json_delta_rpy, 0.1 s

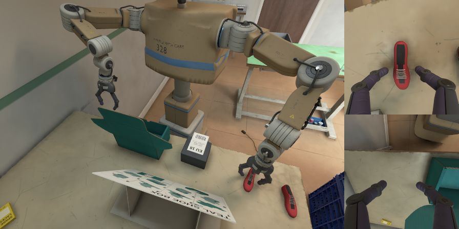R 380 -237 167, 20 -10 -97, -18 97 -14, 61, tips 0 -39 146, 0 38 147. L 310 519 24, 0 0 -100, 2 100 0, 55, tips 0 36 146, 0 -35 147. Base. Camera 745 413 735, -59 -40 -70, -53 85 -3

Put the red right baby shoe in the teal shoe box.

{"left": {"grip": 0.43, "thumb": {"thumb_x": 0.0, "thumb_y": -2.8, "thumb_z": 0.6}, "index": {"index_x": 0.0, "index_y": 2.7, "index_z": 0.0}}}
